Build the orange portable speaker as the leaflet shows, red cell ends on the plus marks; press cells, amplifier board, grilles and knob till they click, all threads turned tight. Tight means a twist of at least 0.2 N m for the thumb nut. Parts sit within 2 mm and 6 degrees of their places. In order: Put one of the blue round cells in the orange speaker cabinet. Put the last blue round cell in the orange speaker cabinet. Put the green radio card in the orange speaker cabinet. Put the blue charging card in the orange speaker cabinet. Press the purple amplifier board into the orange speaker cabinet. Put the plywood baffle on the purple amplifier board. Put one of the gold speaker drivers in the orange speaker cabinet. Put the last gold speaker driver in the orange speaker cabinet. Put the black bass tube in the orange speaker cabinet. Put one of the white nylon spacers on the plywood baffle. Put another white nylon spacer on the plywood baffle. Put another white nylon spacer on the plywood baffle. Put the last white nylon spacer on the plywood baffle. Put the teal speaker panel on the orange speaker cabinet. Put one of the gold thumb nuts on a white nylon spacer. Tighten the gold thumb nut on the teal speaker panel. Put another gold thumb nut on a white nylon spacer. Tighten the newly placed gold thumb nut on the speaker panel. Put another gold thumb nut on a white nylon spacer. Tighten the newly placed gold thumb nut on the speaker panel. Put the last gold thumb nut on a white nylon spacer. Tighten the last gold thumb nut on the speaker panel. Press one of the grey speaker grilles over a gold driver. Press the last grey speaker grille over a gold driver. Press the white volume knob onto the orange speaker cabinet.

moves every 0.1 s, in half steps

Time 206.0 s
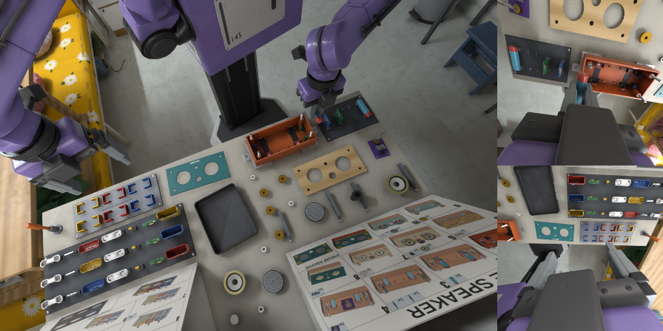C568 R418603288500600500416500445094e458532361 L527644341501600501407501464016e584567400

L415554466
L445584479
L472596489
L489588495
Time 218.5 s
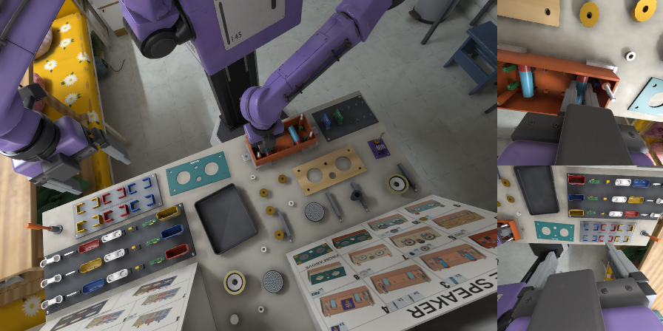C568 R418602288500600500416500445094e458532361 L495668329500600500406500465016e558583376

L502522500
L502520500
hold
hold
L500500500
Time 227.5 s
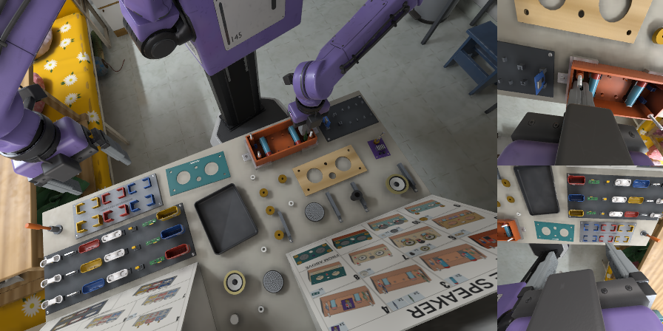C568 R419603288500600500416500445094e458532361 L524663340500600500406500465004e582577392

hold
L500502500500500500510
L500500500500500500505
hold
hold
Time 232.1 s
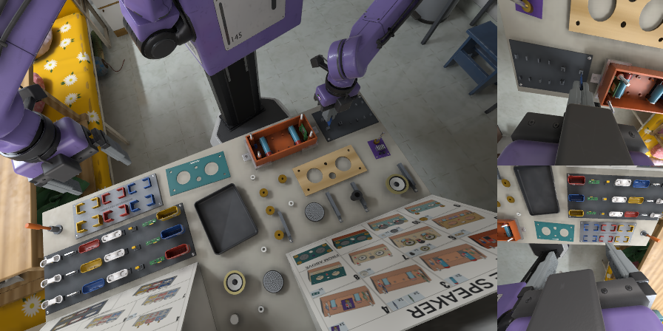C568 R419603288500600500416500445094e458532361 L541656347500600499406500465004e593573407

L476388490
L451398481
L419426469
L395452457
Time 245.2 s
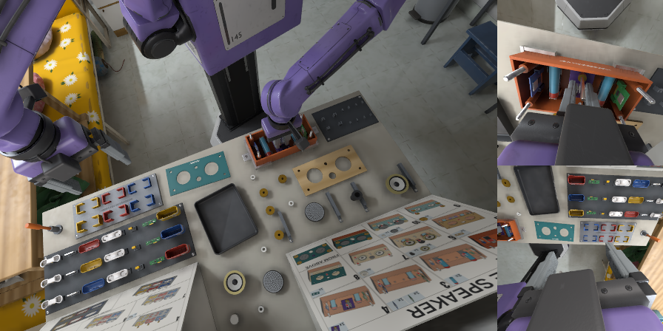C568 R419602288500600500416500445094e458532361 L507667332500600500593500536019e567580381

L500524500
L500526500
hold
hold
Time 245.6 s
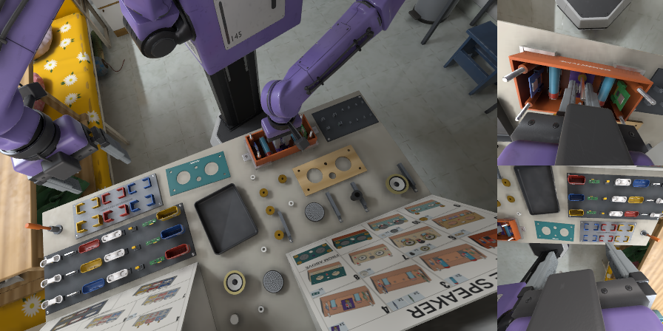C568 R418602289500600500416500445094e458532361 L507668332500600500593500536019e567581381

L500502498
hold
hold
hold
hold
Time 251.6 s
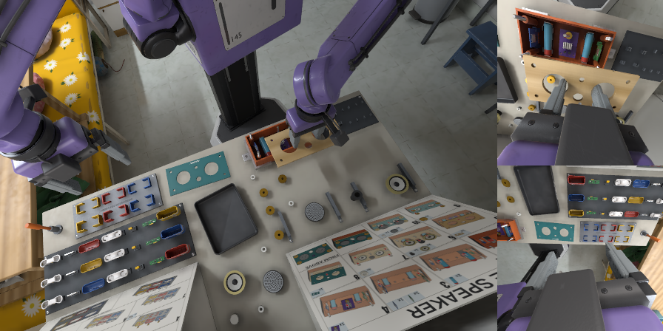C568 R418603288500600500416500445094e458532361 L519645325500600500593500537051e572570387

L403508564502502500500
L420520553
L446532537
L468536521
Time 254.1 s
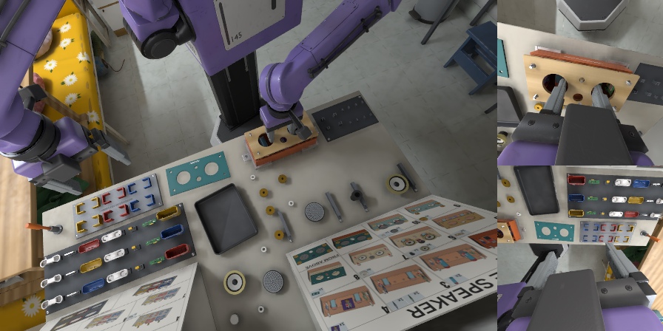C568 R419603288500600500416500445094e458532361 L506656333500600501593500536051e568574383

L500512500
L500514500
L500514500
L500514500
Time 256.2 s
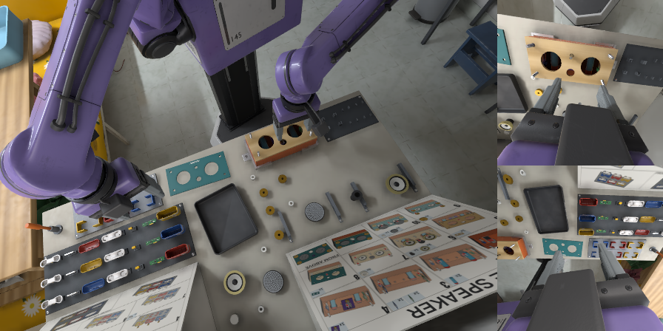C568 R437616275500600501416500445068e464538351 L516645328500600499596500529070e572570388

R603576427 L624504442496524499500
R603576427 L626508441496526499500
R601576427 L629508439496526499500
R601576427 L629508439496526499500
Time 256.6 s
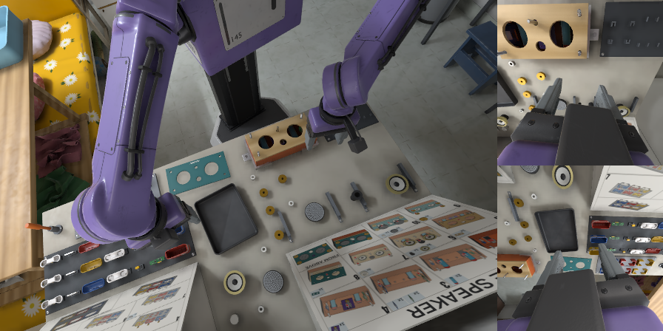C568 R452628263500600501416500445068e467546341 L535645319499600498599501515067e578572391

R599576424 L629510439496524499500
R596576421e520578431 L629510439494524499500
R584576412 L628510441494524499500
R570578407 L628508441494526499500
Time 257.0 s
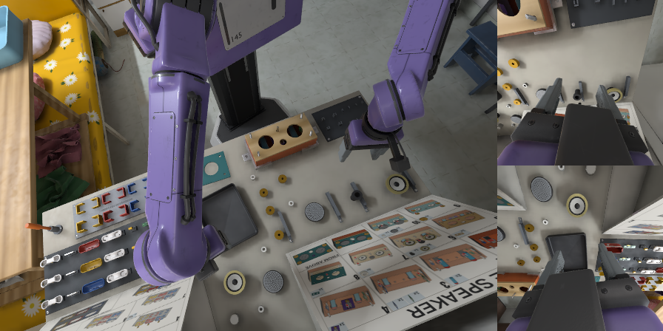C568 R467640251499600501416500445068e470557330 L555647309499600496600501502067e580576391

R553578412 L626508441495528497500
R536578422 L620512443495530497500
R521568445 L603526452497524497500
R512556468 L583538462
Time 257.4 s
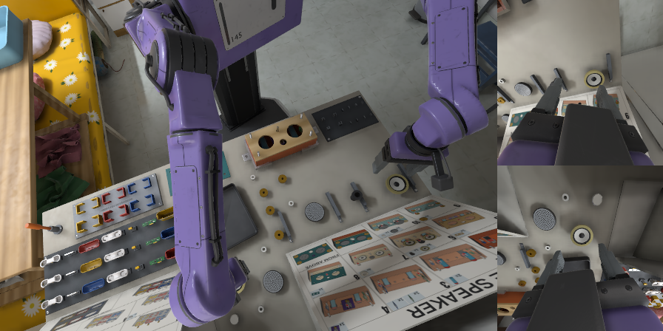C568 R474652239500600501416500445068e468572318 L574649300499600494599501487067e578582387

R505536487 L555546476498508500500
L530546486
L512532494
L503518497
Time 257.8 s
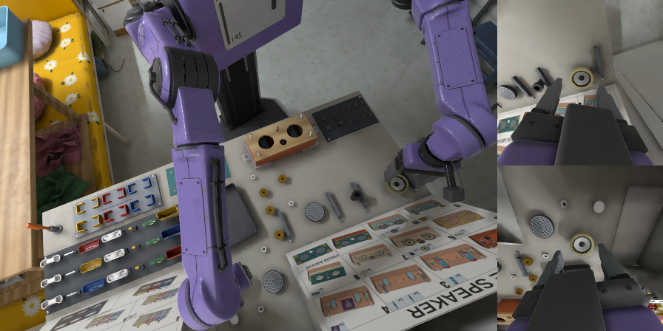C568 R475656237500600500416500445068e467575317 L581656297498600493599501484067e575589384

hold
hold
hold
R497518497
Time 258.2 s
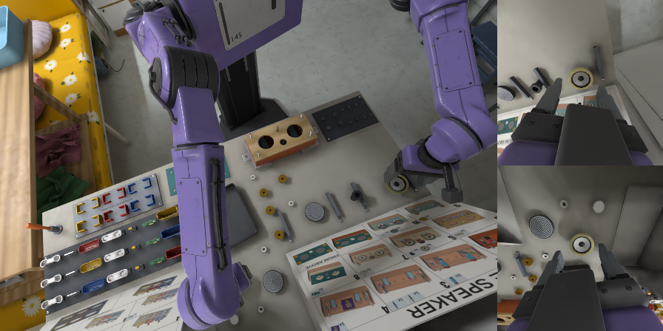C568 R475656237500600500416500445068e467575317 L581656297498600493599500484067e575589384

R495536497
R493550496
R495548497 L500500500
R498534500
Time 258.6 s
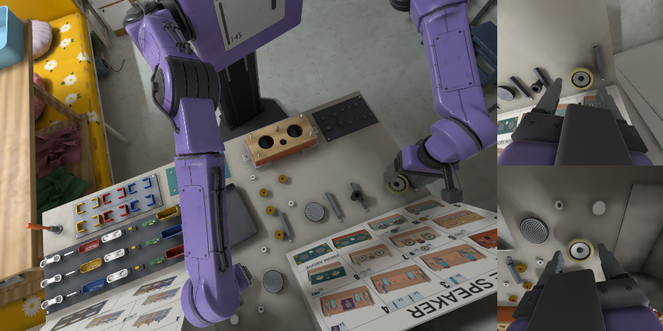C568 R474663236500600500416500445068e467579315 L581657297499600493599500484067e575589384

R500518500
hold
hold
hold
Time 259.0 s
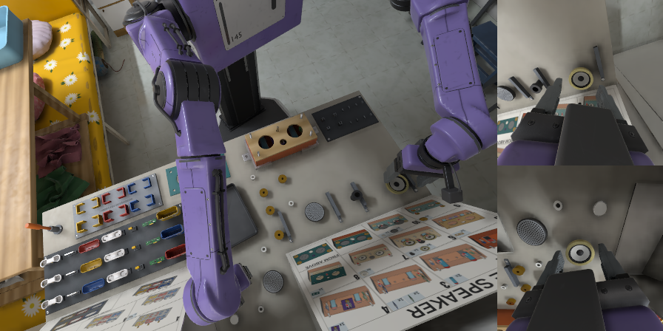C568 R474665236500600500416500445068e467580315 L581656297498600493599500484067e575589384

R500500500500500500460
R500500500500500500460
R500500500500500500460
R500500500500500500490
R500500500500500500490
R500500500500500500490
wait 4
R502478502e506488510
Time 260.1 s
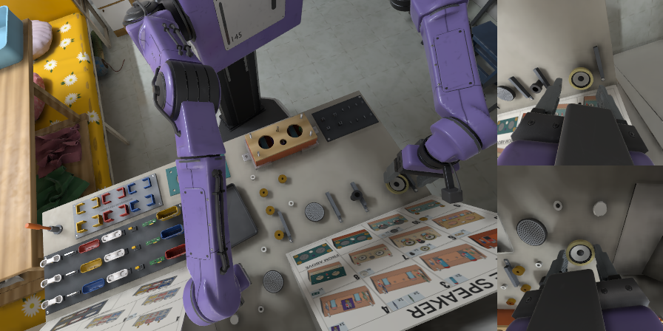C568 R474665236500600500416500445052e466580315 L581656297498600493599500484067e575589384

R502456509e509472514
R508432528e521444534
R512420554e531422554
R520428585e544410578
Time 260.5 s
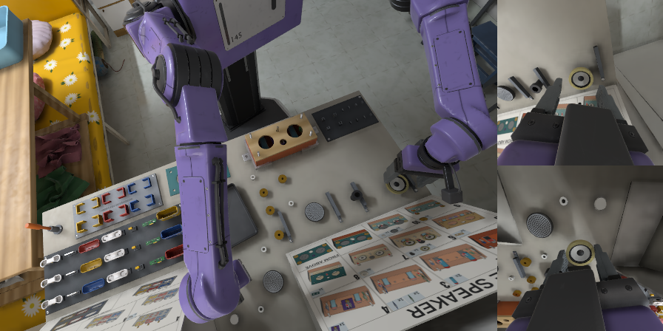C568 R475657240500600500416500445052e469573319 L581657297498600493599500484067e575589384

R524444610500498500500e543404592
R526460627e529400599
R528468638e506396598
R529470642e486398595
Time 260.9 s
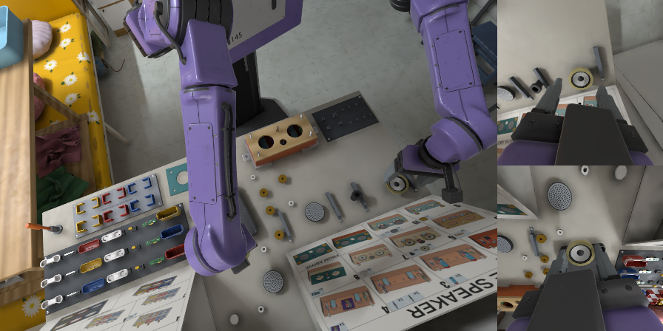C568 R479649257501600499417500445052e475558333 L581657297498600493599501484067e575590384

R530470644502498500500e472402594
R532472645502496500500e461410591
R534472645e451418587
R534472645504496501500e442426583
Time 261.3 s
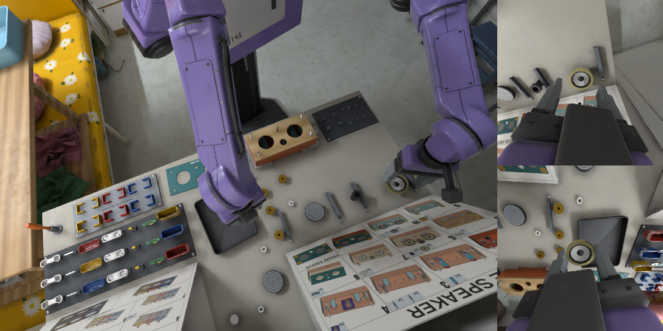C568 R484645279501600499417500444052e470543348 L581657297498600493599500484067e575590384

R532472645e435434577
R532470645502496500500e430440574
R533472641e429448570
R530474628e435460559
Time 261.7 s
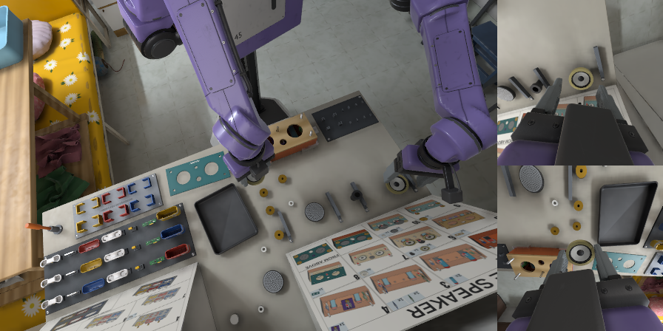C568 R489640301500600499418500443052e460533361 L581656297498600493599500484067e575589384

R525480613502498500500e409468512
R522482600e383476465
R523498596e398486452
R526516594500498498500e440494468
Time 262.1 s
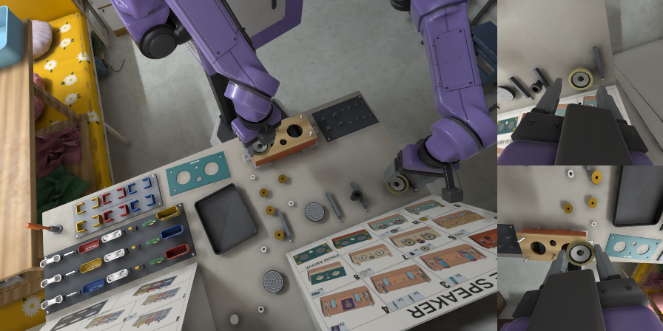C568 R493638318499600500418500442052e445529361 L581656297498600493599500484067e575589384

R520548581e495504478
R515574559
R509580533
R505570513
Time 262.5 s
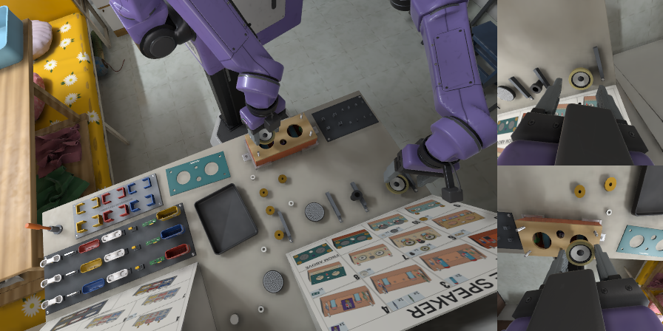C568 R496647329500600500419500442052e447530357 L581656297498600493599500484067e575589384

R501546504
R500524502
hold
hold
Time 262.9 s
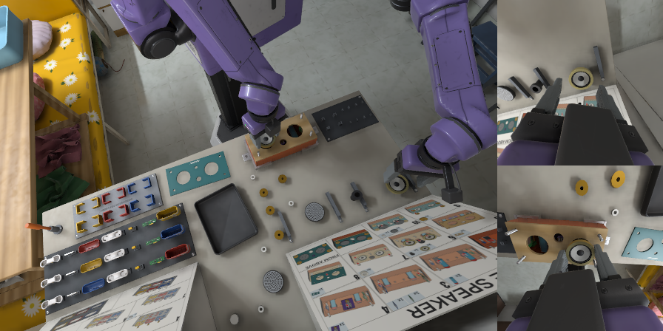C568 R496653329500600500419500442052e451531355 L581656297498600493599500484067e575589384

hold
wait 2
R500500502
R500504502
R498508500
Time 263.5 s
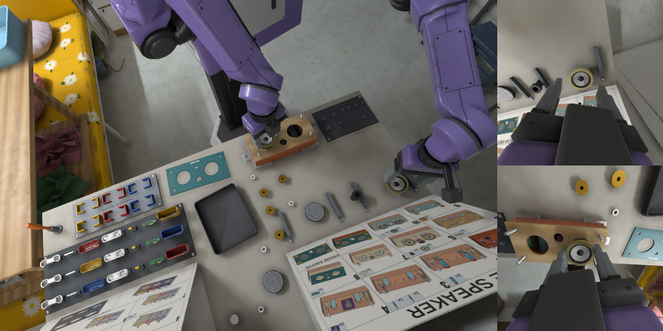C568 R496653329500600500419500442052e451532355 L581656297498600493599500484067e575589384

R498512500
R498514500
R500514500
R500514500
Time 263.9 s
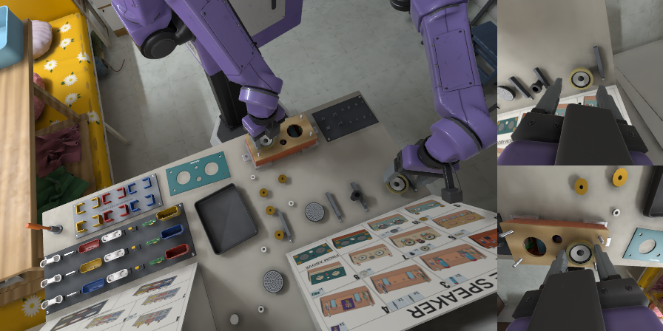C568 R496656329500600500419500442052e453532354 L581656297498600493599500484067e575589384

R500514500
R500512500
hold
hold
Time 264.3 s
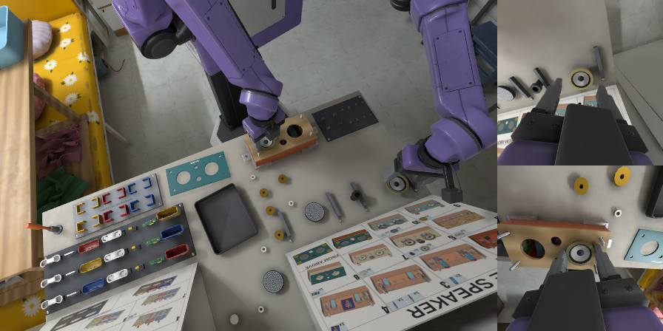C568 R496657329500600500419500442052e454533353 L581656297498600493599500484067e575589384

hold
R500500500500500500511
hold
R500498500 L500502500
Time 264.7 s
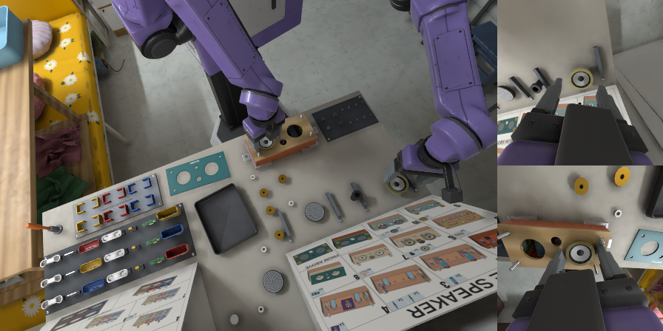C568 R496657329500600500419500442063e454533353 L581656297498600493599500484067e575589384

R500482500 L502516500
R500462498 L502532498
R503440480 L502544498
R504428458 L502546498
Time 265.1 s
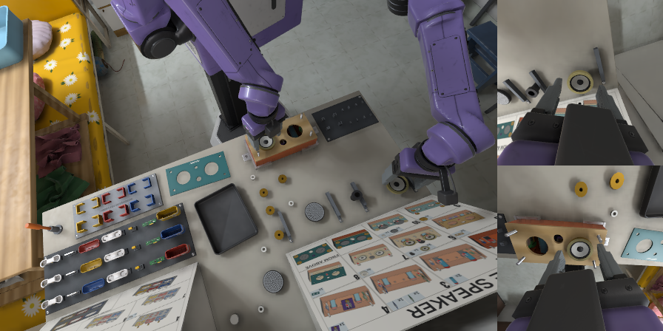C568 R496651328500600500419500442063e451532354 L582661297498600493599500484067e575592383

R507432424 L502536500
R509448397 L500522500500500498460
R512466378 L500510500500500498460
R512476367 L500504500500500500460
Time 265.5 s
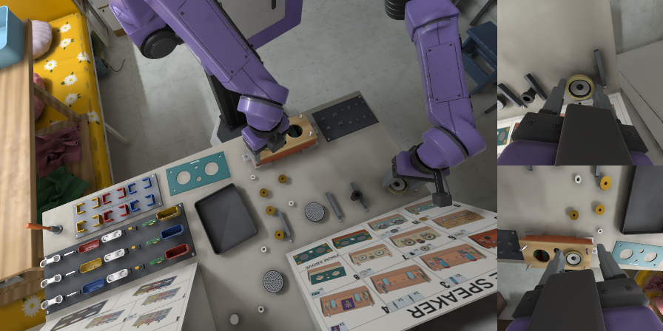C568 R497643312500600500419501442063e447532350 L582664297499600493599500484053e575594383

R513480361 L500502500500500500490
R512482359 L500502500500500500490
R513482363 L500502500500500500490
R512484369
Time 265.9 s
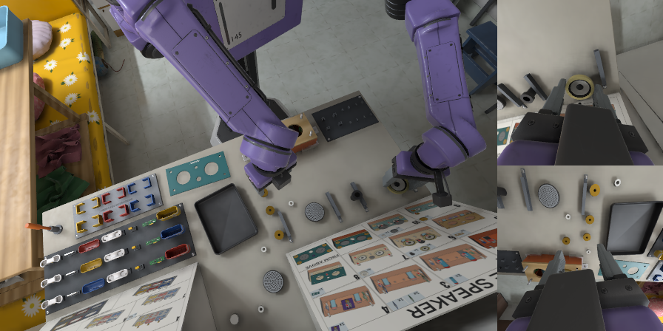C568 R499640291500600501419501442063e448538339 L582664297499600493599500484053e575594383

R511486392
R506490419
R505494450
hold
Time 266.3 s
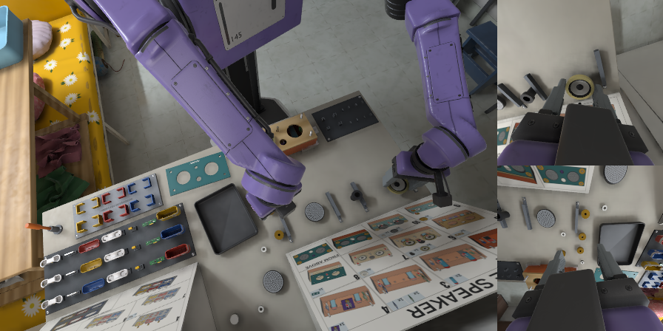C568 R500639278500600501419500442063e450543332 L582664297499600493599500484053e575594383

hold
hold
hold
L498482500
L496462501
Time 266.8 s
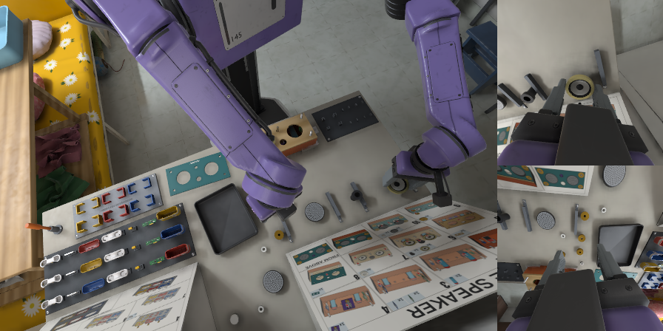C568 R501639277500600500419500442063e450544332 L582664297499600493599500484053e575594383

L483432511
L464416523500502500500
L438420539500516500500
L416434553500532500500
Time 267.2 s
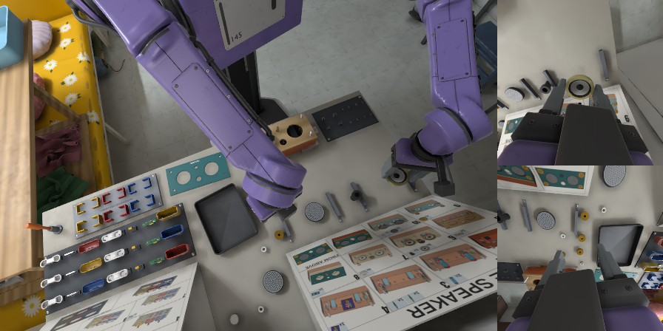C568 R501639278500600500419500442063e450544332 L576652300499600493598499480053e578586386

L399450563500542500500
L389458571502544500500
L385462574502544502500e518448539
L382464576502542502500
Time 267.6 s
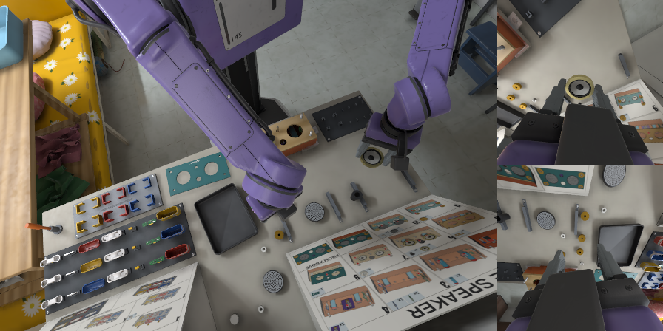C568 R501639278500600500419500442063e450544332 L559645311498600493591499458053e583577394

L380466575502542502500
L380466575502542500500
L383466574502542500500
L383466574502542500500
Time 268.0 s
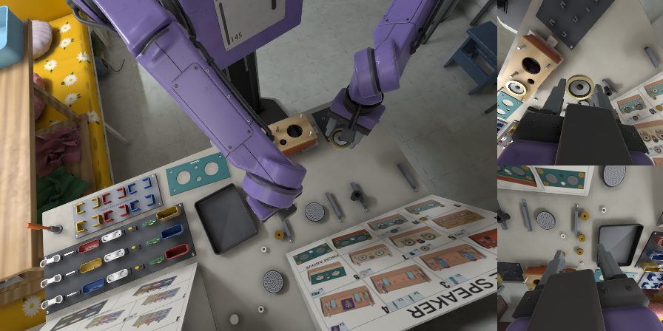C568 R501639278500600500419500442063e450544332 L541640322496600494579499439053e583570397

L383468574502548500500
L385474572502552500500
L394498568502544500500
L409528557
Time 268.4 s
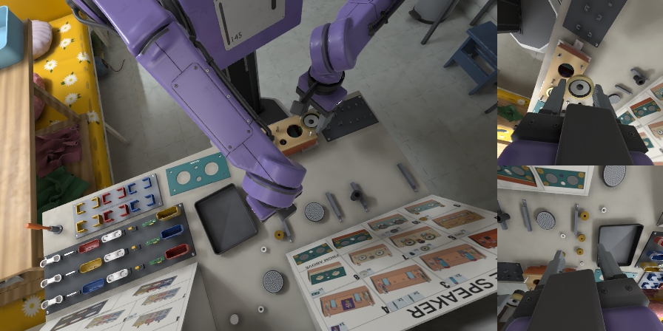C568 R501638278500600500419500442063e450544332 L524637333495600496562500421053e581566398

L435562543
L459582526500506502500
L481580512
L493566505
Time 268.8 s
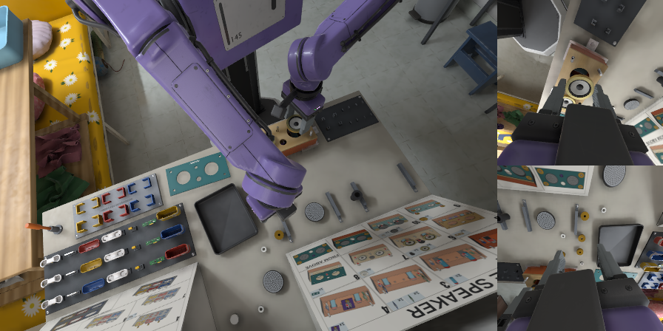C568 R501639278500600500419500442063e450544332 L517649337494600496559500419053e580570394

L497540503
L500520502
hold
hold
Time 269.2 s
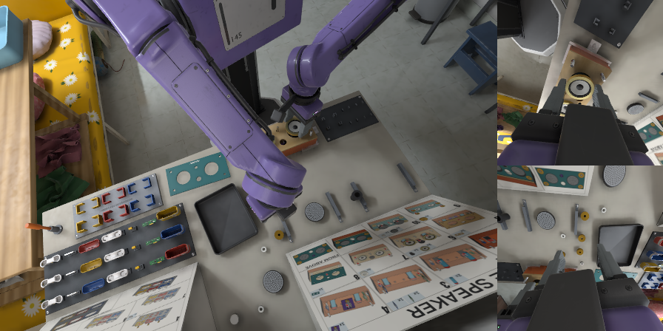C568 R501639278500600500419500442063e450544332 L517653337494600496559500419053e580572393

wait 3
L500502500
L500504498
L500508498
L500512498
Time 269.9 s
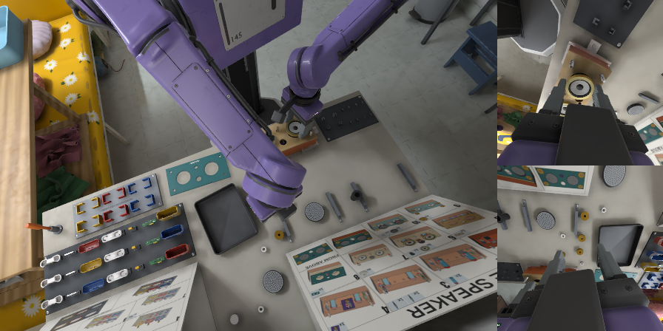C568 R501639278500600500419500442063e450544332 L517654337494600496559500419053e580573393

L500514500
L500514500
L500514502
L500514502
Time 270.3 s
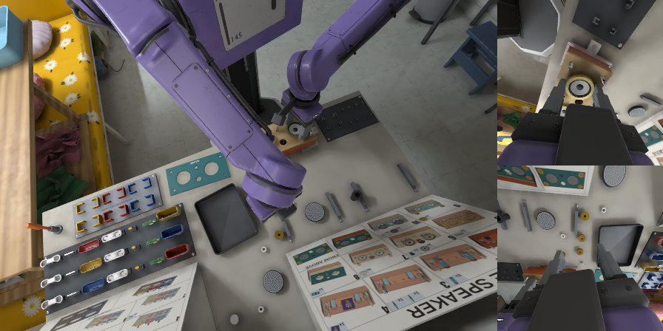C568 R501639278500600500419500442063e450544332 L517656337494600496559500419053e580574392

hold
L500506500
hold
hold
hold
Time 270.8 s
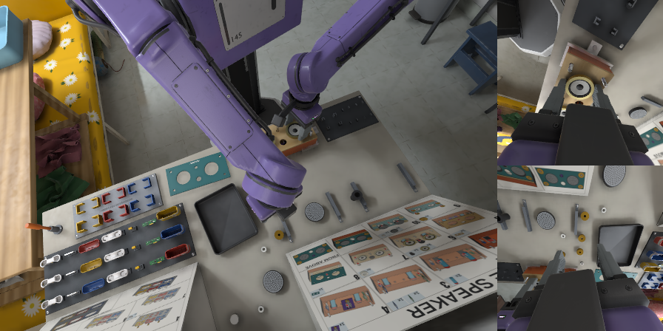C568 R501639278500600500419500442063e450544332 L517657337494600496559500419053e580575392

L500500500500500500510
hold
hold
hold
R504500501500500500477 L500496500
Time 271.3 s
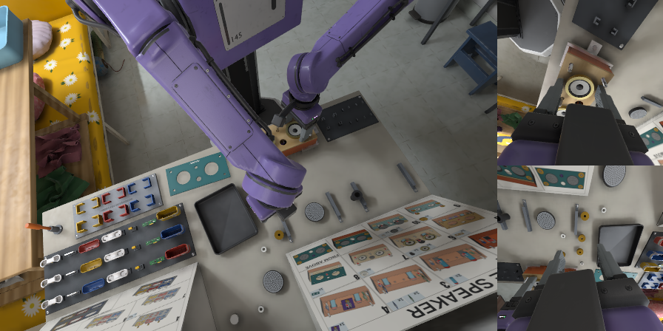C568 R501639278500600500419500442063e450544332 L517657337494600496559500419063e580575392

R519504504 L502478502
R543508510 L505458503
R576516517 L527438508
R605522524 L552430514
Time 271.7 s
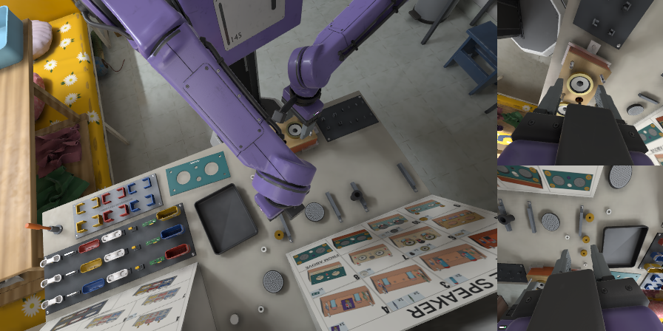C568 R506640279500600500419500442040e454545332 L518652338494600496559500419063e581572394

R627526529 L583440523502500498500
R636528533 L606456530503500497500
R640528534 L623472534503500495500
R640530534 L631480536503500495500
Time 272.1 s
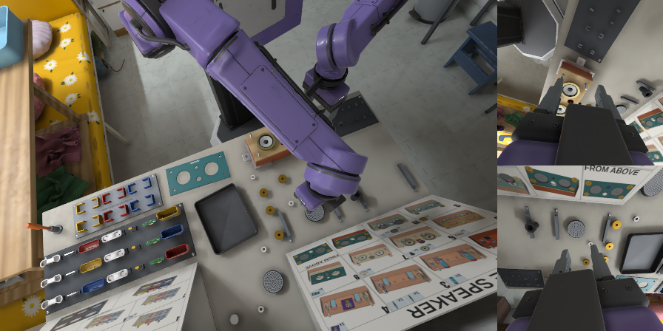C568 R526644283499600500419500442040e468553332 L532644341495600496559500419063e588568405

R638528534 L637482538503500495500
R634530533 L639484540505500495500
R617536529 L641484540
R597542526 L639486540505500495500
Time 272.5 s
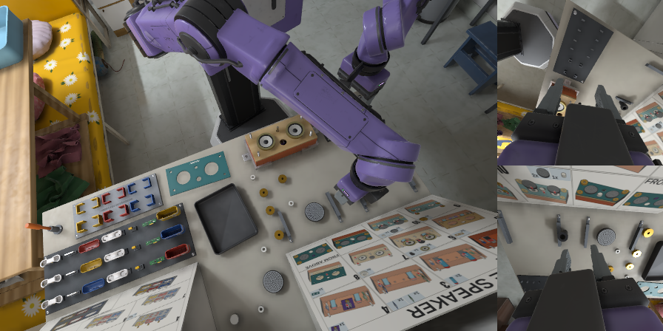C568 R546648288499600500419500442040e481567333 L554641347497600498559500419063e596568419

R564546517 L633486539
R537544508 L621488536503500495500
R516532504 L598490529
L573492521503500497500
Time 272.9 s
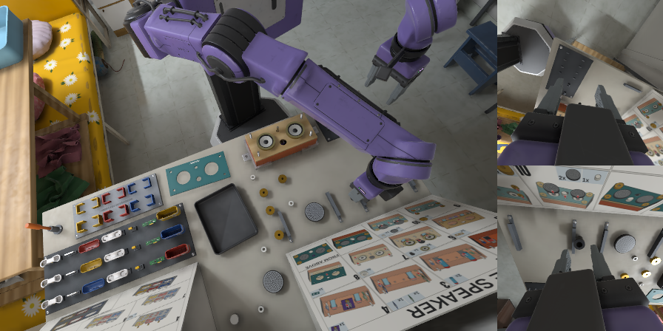C568 R554655290500600500419500442040e487577333 L573639352499600499558500419063e600569431

L544496512
hold
L510500502
hold
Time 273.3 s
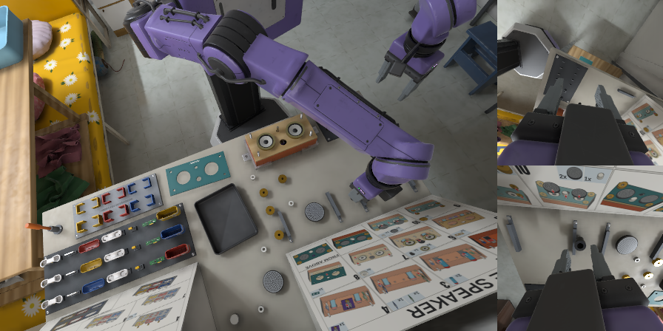C568 R555656290500600500419500442040e487577333 L578639354500600500558500419063e600569434

hold
hold
hold
R500518498
R500536498
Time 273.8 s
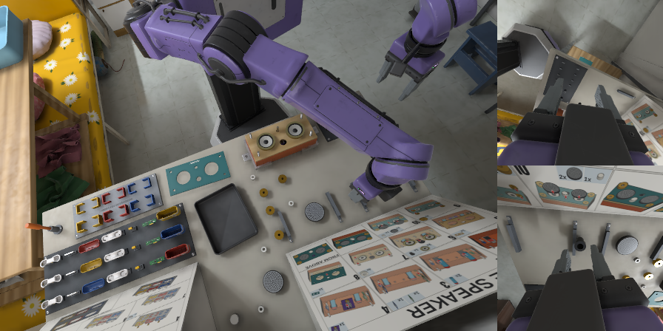C568 R555657290500600500419500442040e487578333 L579639354500600500559500419063e600569434

R500550500
R500548500
R498534500
R498518500
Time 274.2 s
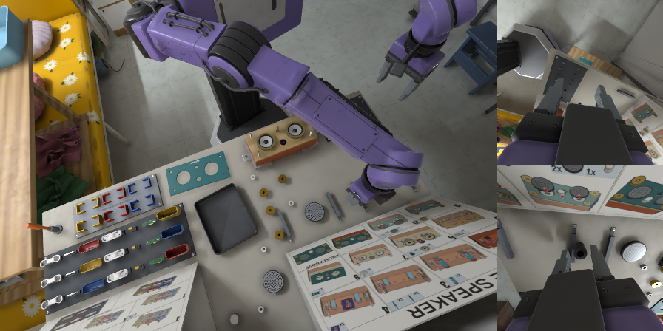C568 R555664290500600500419500442040e488582333 L579639354500600500559500419063e600569434

hold
hold
hold
R500500500500500500460
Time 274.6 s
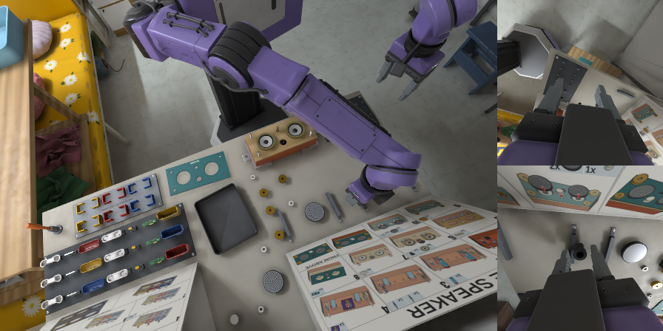C568 R555664290500600500419500442040e488582333 L579639354500600500559500419063e600569434

hold
hold
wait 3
R500480502
R495458505500498500500
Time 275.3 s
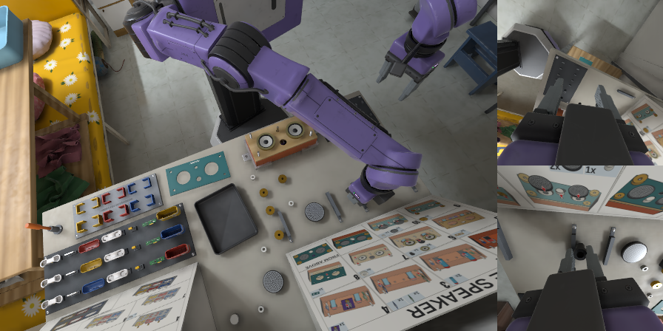C568 R555664290500600500419500442025e488582333 L579639354500600500559500419063e600569434

R478436517500496500500e472428498
R459428534500486500500e453400498
R441436550500460500500
R428450562500432502500
